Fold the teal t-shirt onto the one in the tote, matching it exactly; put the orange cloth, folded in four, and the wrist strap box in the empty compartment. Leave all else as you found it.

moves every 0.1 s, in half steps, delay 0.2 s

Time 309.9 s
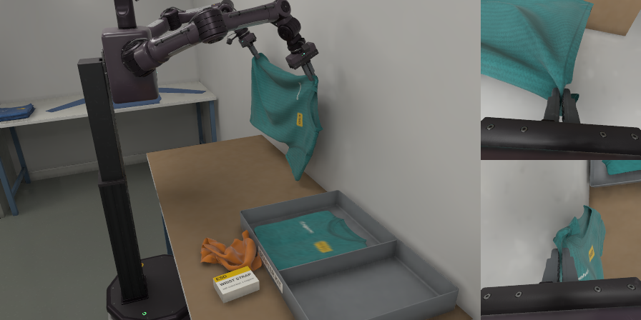C524 R565589628544588515416547472004e471529576 L518589767550587497469521593004e408534770

R473538491 L473542491499500506500
R465540487498500504500 L463538488496502505500e491510507
R458540485499500506500 L458536485498502504500
R451538482499500506500 L452536484498500504500
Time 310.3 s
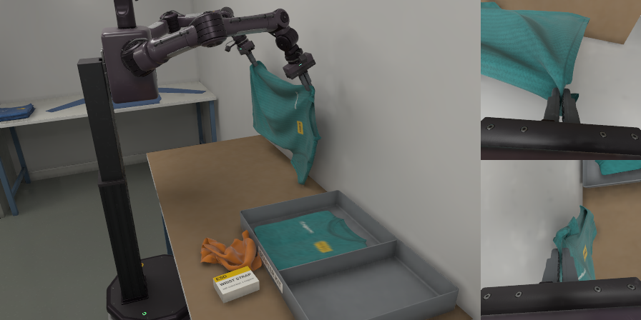C524 R561598626542590514415544471004e471532573 L514599766547588496469521593004e407538772

R448536482498500504500 L448536482498500504500
R447534481498500504500 L445536482499502506500
R445536482499500506500 L444538483498502507500
R444536480499500506500 L445538482
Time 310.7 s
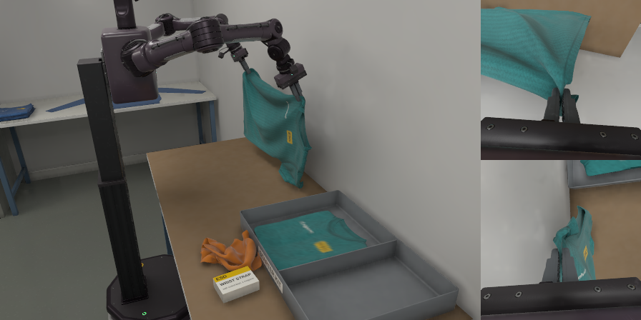C524 R551607623538591513413540470004e468535566 L504607762544589495469521593004e400541776

R444536480498500504500e488506479 L445536482498502504500
R445536482496502505500e490508480 L445536482498502507500
R449536484498500504500e492514483 L448536482
R452540484499500506500 L454538483498500504500
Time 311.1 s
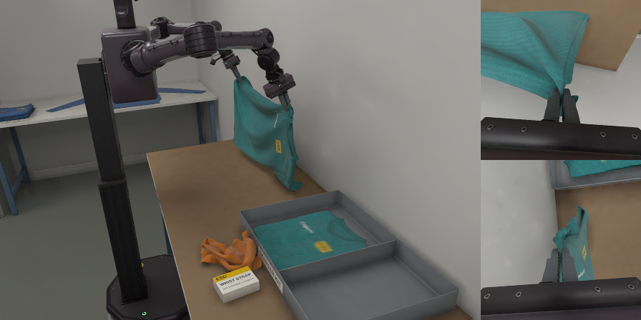C524 R539615619535593511412537470004e465538558 L492616758541591493469521593004e392545779

R455538484499500506500 L456538486496500505500
R458538485499500506500 L456538486496502505500
R458538485498500504500 L456538486499502506500e485506504
R456538486498500504500 L456538486499500506500e485506504
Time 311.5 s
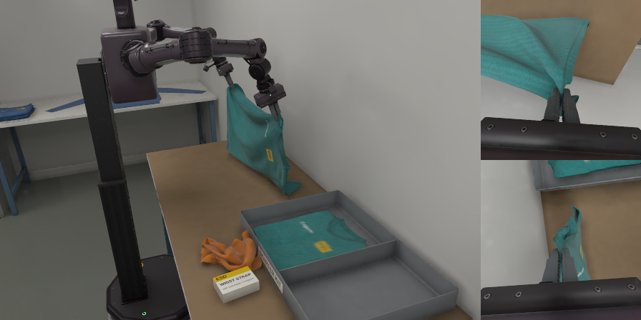C524 R529624615531594510410533470004e461542553 L483624755537592491469522593004e386548781

R455538484498500504500 L456536486498500504500e488508501
R456536483498500504500 L455538484498502504500
R456536486499500506500 L456536486498502504500
R456538486498500507500 L456538486498502504500
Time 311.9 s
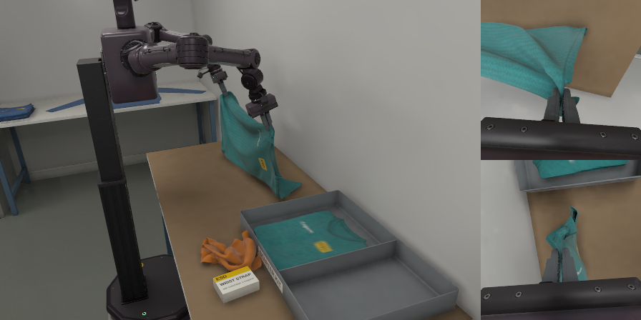C524 R520633612528595509409530470004e459545549 L473633752534594490469521593004e381550782

R456538486 L456538486498502504500
R456538483498500504500 L456536486498500504500
R456536483499500506500 L455536484499500506500
R456536486499500506500 L456536486499502506500
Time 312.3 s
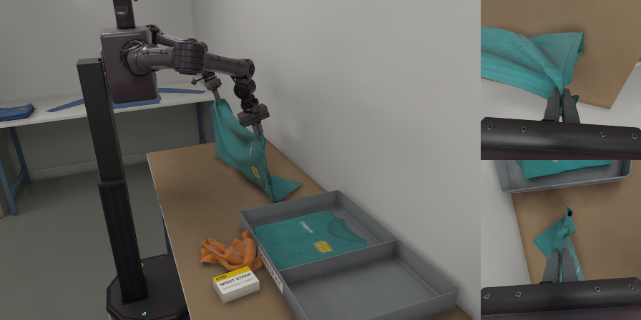C524 R511642609525597508408526469004e456549545 L464642749530595488469521593004e377553782

R456538486498500504500 L458538485498502504500
R455538484496500505500 L456538486498500504500
R458538485499500506500 L456538486498500504500
R458538485499500506500 L456538486498502504500
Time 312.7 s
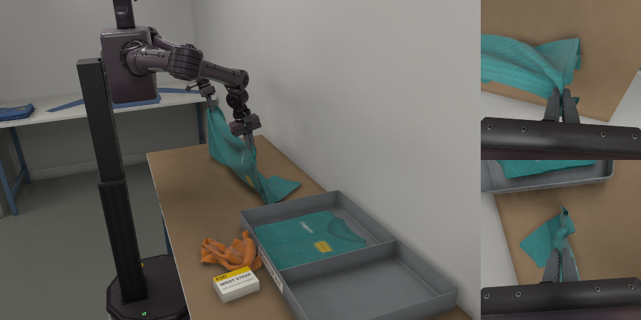C524 R501651606521598507407522469004e453552543 L455651745527596487469521593004e373556783

R458536485498500504500 L456538486498502504500
R456536486498500504500 L456536486498500504500
R456538486499500506500e492522493 L458536485498500504500e496504498
R458538485498500504500e492522493 L456538486499502506500e502502499
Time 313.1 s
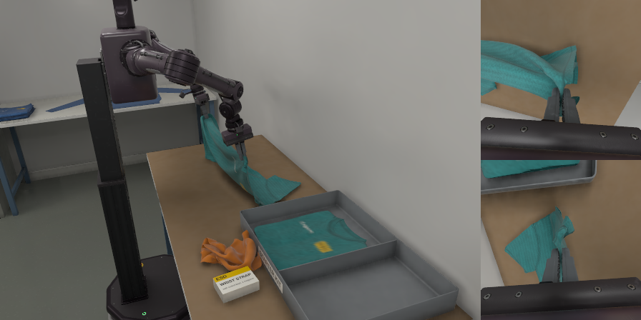C524 R493659603517598505407518469004e451555541 L446659742523596486469521593004e370558783

R456538483496500505500 L459538486499502506500
R458538485498500504500 L456538486498502504500
R456538486499500506500 L457538488498500504500
R456538486499500506500e491520495 L456538486498500504500
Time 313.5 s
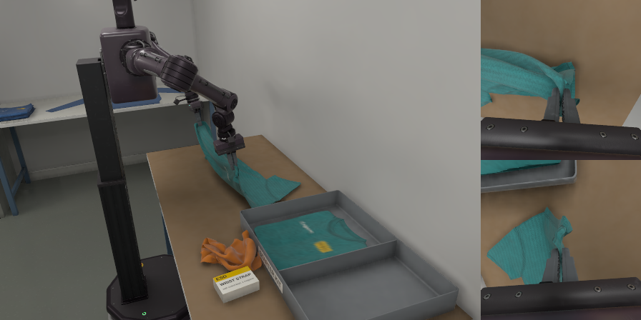C524 R483668600514599504406514468004e449559539 L437668739520597485469521593004e369559783

R458538485498500504500e493520498 L458538485498502504500
R458538485498500504500e501512502 L456538486498502504500e496520495
R460538488498500504500e502510503 L457538488498500504500e494520499
R459540486498500504500e498518501 L457540488498500504500
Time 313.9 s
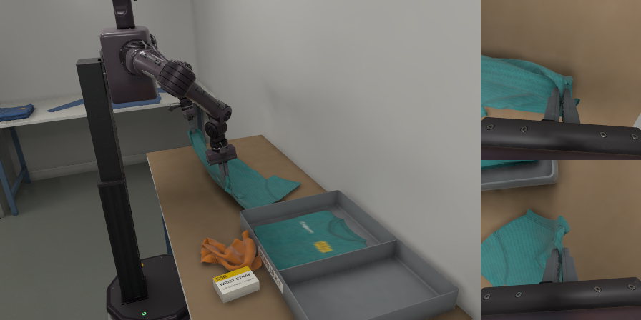C524 R474677597510599503406511468004e447562538 L427677736516597483469521593004e369561782

R458540485499500506500e494520499 L459540486498502504500
R458538485499500506500e497516500 L459538486498502504500
R458538485498500504500e504512505 L459538486498500504500e503520498
R459538486498500504500e505512504 L456538486498500504500
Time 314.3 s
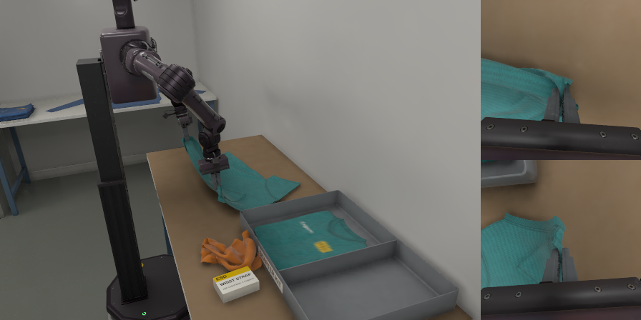C524 R465686594506600502405507468004e446566538 L419686733513598482469521593004e368565782

R456538486499500506500e497520502 L455538487498502504500
R456536486498500504500 L457538488498502504500
R458536485498500504500 L458536485
R458536485 L456536486500500503500e504524495
